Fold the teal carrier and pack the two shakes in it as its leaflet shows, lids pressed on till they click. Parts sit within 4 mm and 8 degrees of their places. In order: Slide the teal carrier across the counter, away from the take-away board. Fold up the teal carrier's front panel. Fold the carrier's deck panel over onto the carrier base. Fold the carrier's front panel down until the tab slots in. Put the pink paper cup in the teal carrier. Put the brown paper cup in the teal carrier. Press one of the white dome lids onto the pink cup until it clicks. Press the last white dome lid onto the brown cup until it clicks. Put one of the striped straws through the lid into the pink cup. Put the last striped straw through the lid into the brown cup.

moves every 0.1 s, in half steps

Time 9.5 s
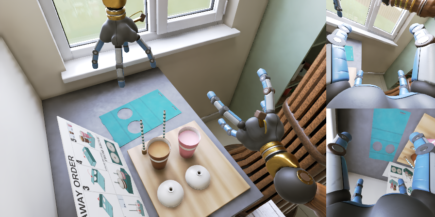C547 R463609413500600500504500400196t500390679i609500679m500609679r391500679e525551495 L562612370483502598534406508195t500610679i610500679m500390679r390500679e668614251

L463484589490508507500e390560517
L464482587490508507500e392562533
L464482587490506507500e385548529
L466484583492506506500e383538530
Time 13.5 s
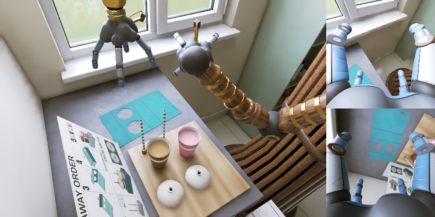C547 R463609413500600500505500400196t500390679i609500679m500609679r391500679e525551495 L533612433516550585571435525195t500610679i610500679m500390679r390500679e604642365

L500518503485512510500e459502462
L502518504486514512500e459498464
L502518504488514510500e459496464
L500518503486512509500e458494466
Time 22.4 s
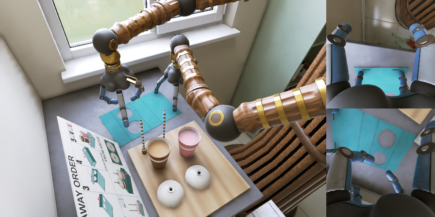C547 R459651405509600502402509481052t500464666i637500665m500535665r363500665e525576479 L520676445502600502599499485195t500610679i610500679m497389678r387500678e546611343

R501498499i505500496r495500496 L511524529490502513500
L512526534486502517500m504502501r505501502
L512530534484502523500m506503501
Ri505500496r495500496 L512530531482502525500r507501503
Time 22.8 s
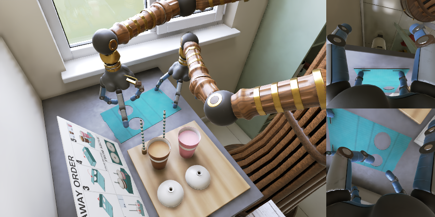C547 R459651405509600502402509481052t500464666i642500661m500535665r358500661e525576479 L520681452484598488598514484195t500610679i610500679m496388678r386499677e546608355

R503498500i505500496r495500496 L514530529482502525500m507504502r508502503
R493506507 L514530529481502526500m508504502r509502503
R482516516 L514530529481502526500m508505502r510503504
R471524525r498500498 L512532528481504526500
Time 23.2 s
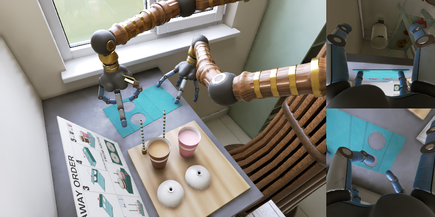C547 R456654407509600502402509481052t500464666i644500659m500535665r356500659e525576479 L521686458463589472592533480195t500610679i610500679m498387678r388498678e552604373

R464532529501500501500i502500498 L512532528482504525500m507506503r509503504
R467538524 L512528525485502522500m508507503r510504504
R471542514500500503500 L511524521489502517500m508508503r511505504
R476544502i503500497e495508468 L507522513495504509500m508509503r511506504e527494536
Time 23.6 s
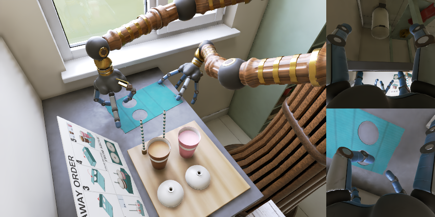C547 R448663412509600501402509481052t500464666i644500660m500535665r356500659e524579475 L522691462448576461585546475195t500610679i610500679m498387678r387497678e562602390

R481546493 L506522503m509509503r512506504
R484540488 L504522498503502497500m510510503r513507504
R488534489 L503526497m511511504r515508505
R494518495 L503524497m511513504r516510505
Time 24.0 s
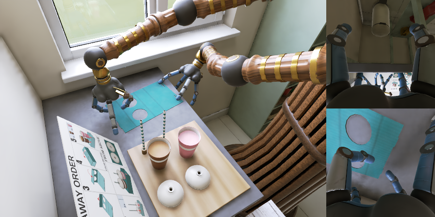C547 R445671410509600502402509481052t500464666i644500660m500536665r356500659e524581467 L522692462445573460583549474195t500610679i610500679m497385677r385495676e566602394

Lr518510506
Lm513515505r519511507
Lm514516505r520512507
Lm514517505r522513507
Lm515518505r523514507
L504520498r524515507
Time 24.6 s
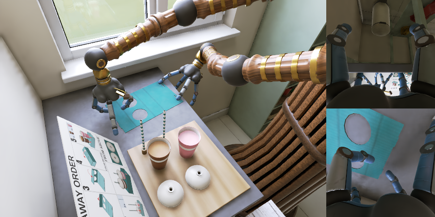C547 R445671410508600502402508481052t500464666i644500660m500536665r356500659e524581467 L521692462444573460583549474195t500610679i610500679m497387677r385497676e566602394

Lm516519506r525515508
R501500499 Lm516519506r526515508
R501512499 L504522496m517519506r527515508
R503526500 L500522494m517520506r527516508
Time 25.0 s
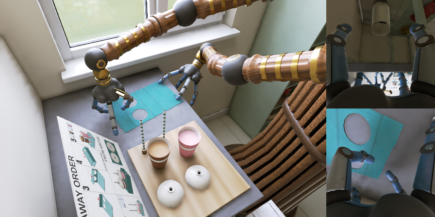C547 R445673410508600502402508481052t500464666i644500660m500536665r356500659e524582466 L521692462444572459583549474195t500610679i610500679m498388678r386498677e566602395

R503532500 L498522493m517520506r528516508
R500528500500500500500 L497524492m517520505r528516507
R500516500 Lr528515507
Lr529514507
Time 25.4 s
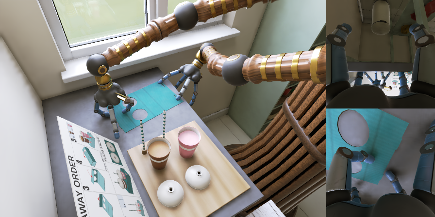C547 R445679411509600502402509481052t500464666i644500660m500536665r356500659e525584464 L520691462443571459582550473195t500610679i610500679m500390679r388501678e566602395

R501500499
hold
Lr529513507
hold
R500500500 Lr530513507
hold
R500500500
Lr531512507
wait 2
Lr531512507
R501502499
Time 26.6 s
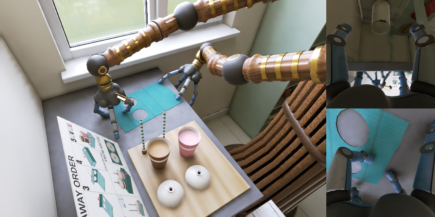C547 R445679411508600502402508481052t500464666i644500660m500536665r356500659e525585464 L520691462443571459582550473195t500610679i610500679m501390679r389501678e566602395

R501504499 Lm514518505r532512507
R503504500 Lr532511507
R504506501
R506504503 Lm513518505r532511507
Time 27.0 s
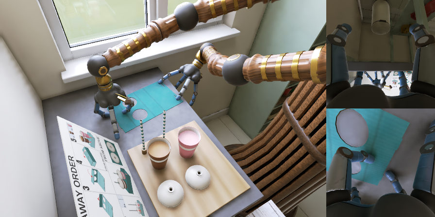C547 R445680411508600502402508481051t500464666i644500660m500535665r356500659e525585464 L520691462443571459582550473195t500610679i610500679m501390679r389501678e566602395

R509502505
R510504507 Lr533511507
R510504504m500502502
R510504504m499501502
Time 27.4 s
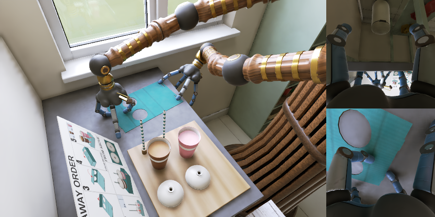C547 R446679412507600502402508481053t500464666i644500660m501537665r356500659e526586467 L520691462443571459582550473195t500610679i610500679m501390679r389501678e566602395

R511504505
R510506507 Lm512518505
Rm497497501 Lr533510508
Rm497495500
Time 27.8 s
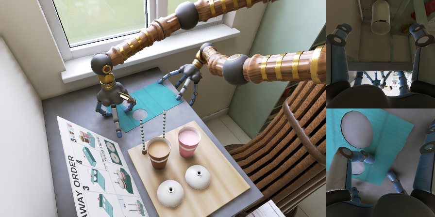C547 R447679412507600501402507481056t500464666i644500660m502540666r356500659e526586469 L520691462443571459582550473195t500610679i610500679m501390679r389501678e566602395

Rm496494500 Lr534510508
hold
Rm495493500 Lm511518504
R501502501500500503500m495492499
R506504503499502507500
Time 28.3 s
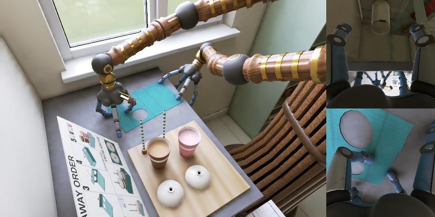C547 R447679412504600501402504480054t500464666i644500660m501538667r356500659e526586470 L520691462443571458582550473195t500610679i610500679m501390678r389501679e566602395

R510506507498502511500m495492498
R510504507498502517500m495492497 Lr535509507
R509502505496502519500t500499501i502500498m496494498r498500498 Lm510518505
R507502504495502520500t500501501i501500499m498492497r499500499
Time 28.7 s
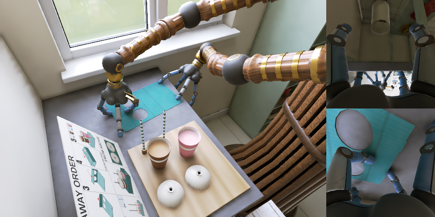C547 R448679412491600498402491481055t500466664i643500660m501540669r356500660e531590480 L520691462443571458582550473195t500610679i610500679m501390678r390501679e566601395

R507502504496502521500t500503500i498500502m498489495r503500502
R507500504498500523500t500505499i494500505m498484492r506500505
R506500505496500524500t500505499i492500506m498483491r508500507e527516542 Lm510518506
R507498504495502523500i491500507m498483491r506500505e528514543
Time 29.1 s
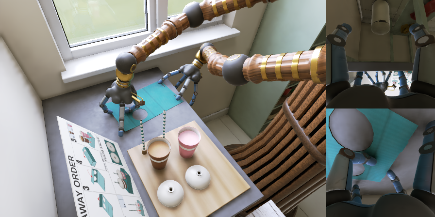C547 R448678413474596495405474481048t500472662i636500666m503539670r365500667e536593489 L520691462443571459582550473195t500610679i610500679m501390679r390501679e566601395

R509494505498502514500t500501500i492500505m497483491r505500504 Lm509518506
R509490505501500499500i492500505r504500503 Lr535509508
R507488504502500483500i495500503r504500502
R507488504505502472500t500499501i493500504m496484492 Lr536508508
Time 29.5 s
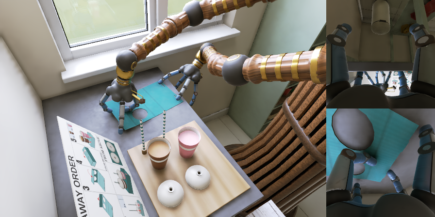C547 R448676413478597495404478481049t500472662i628500671m504540670r371500671e537592491 L520691462443571459582550473195t500610679i610500679m501390679r389500679e566602395

R509486505507502466500t500499501i493500504m496485492r501500501
R509486505507500466500t500498501m496485492r506500503
R509486505508500469500i495500502
R510488507506502473500i496500502m495484492r504500502
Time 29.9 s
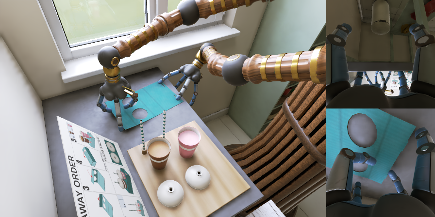C547 R449672414501600500402501480055t500471663i620500675m505544670r377500674e529586480 L521691462443571459582550473195t500610679i610500679m501390679r390500679e566602395

R514488508504502484500i496500502m495482492r505500502 Lm508519505
R519492509503502497500t500501500i496500502m495480492r505500502e499492507
R522494512500502506500t500501499i497500501m495478490
R525496515499502513500t500502499m494474489r505500502 Lr537508508
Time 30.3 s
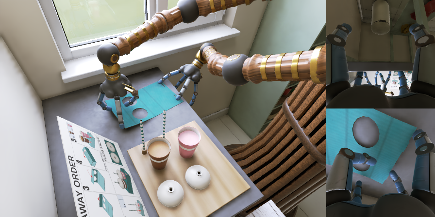C547 R451670415499600499402499481058t500471663i617500677m507549672r381500676e529584481 L521691462443571459582550473195t500610679i610500679m501390679r390500679e566601395

R523500513499502513500t500503498i499500500m494471486
R513500507m496481491
Rt500492503i530500481m499510503r476500486 Lm508519505
R498500496500500500500
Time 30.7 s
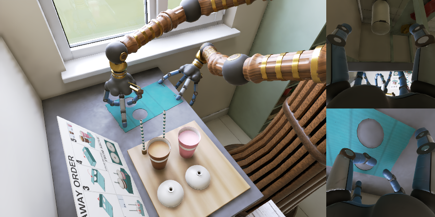C547 R453670417495600499402495482038t500469663i631500670m500527662r372500671e532586487 L521691462443571459582550473195t500610679i610500679m500390679r389500679e566601395

Rr474500482
R500500500i508500493r489500491 Lr538508507
Rt500500499r493500494
hold
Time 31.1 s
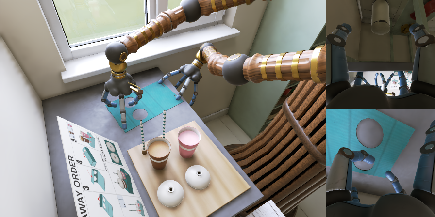C547 R453670417495600499402495481052t500465665i644500660m500536665r355500659e532586488 L521691462443571458582550473195t500610679i610500679m500390678r390500679e566601395

R500500500i503500497r499500499
Rt500499501
Lm507520506
hold
hold
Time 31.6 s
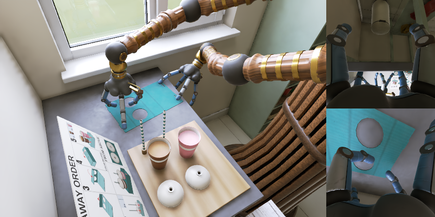C547 R453670417495600499402495481052t500464665i643500660m500536665r354500658e532586488 L521691462443571458582550473195t500610679i610500679m501390678r390500679e566601395

R497488497
R493482493501500499500
R477500481501500496500 Lr537508508
R464526471501500493500 Lm506521506
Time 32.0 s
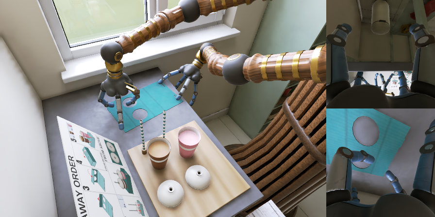C547 R449669414497600499402497481052t500464665i643500660m500536665r354500658e530585484 L521691462443571458582550473195t500610679i610500679m501390678r390500679e566601395

R465530473501500493500
R475520482
R488510492
hold
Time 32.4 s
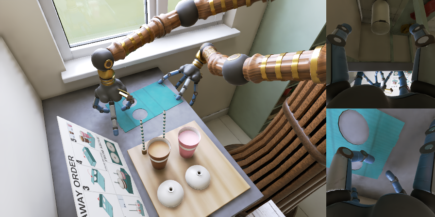C547 R445673411500600500402500481052t500464665i643500660m500536665r354500658e526585473 L521691462443571458582550473195t500610679i610500679m500390678r390500679e566601395

hold
R501510501 L498526493r538508508
R502524504 L497526492
R501528501e501506493 Lm506522506
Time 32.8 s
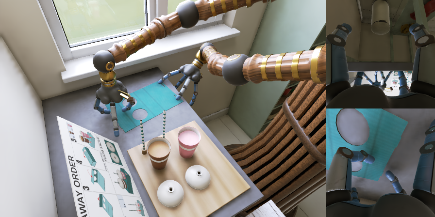C547 R445677412500600500402500481052t500464665i643500660m500536665r354500658e527586473 L521691462444571458583549473195t500610679i610500679m500390678r390500679e566601395

R500522500 L494528492r538507508
R500512500
hold
L497528492
hold
Lm506521507
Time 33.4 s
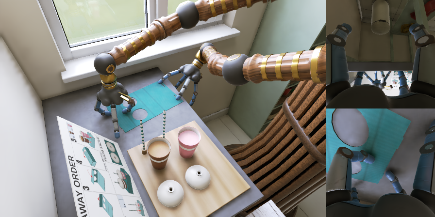C547 R445679412499600500402499481052t500464665i643500660m500536665r354500658e527587472 L520691462443571458582550473195t500610679i610500679m500390679r390501679e566601395

Lr538506508
hold
Lm505521506r538505507
R503500500
R504500501
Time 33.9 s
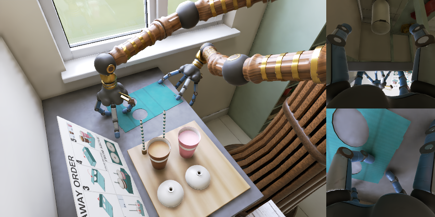C547 R445679412499600500402499481052t500464665i643500660m500536665r354500658e527587472 L520691462443571459582550472195t500610679i610500679m501390679r391501679e566602395

R506500503 Lr537505507
R509500505
R509500505
R507500504
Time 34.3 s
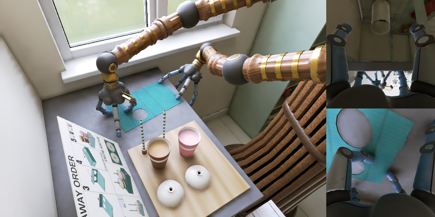C547 R447679413499600500402499481052t500464665i643500660m500536665r354500658e528587475 L520691462443571459582550472195t500610679i610500679m501390679r391501679e566602395

R507500504 Lm504521505
R507500504 Lr537504508
R506500503
hold
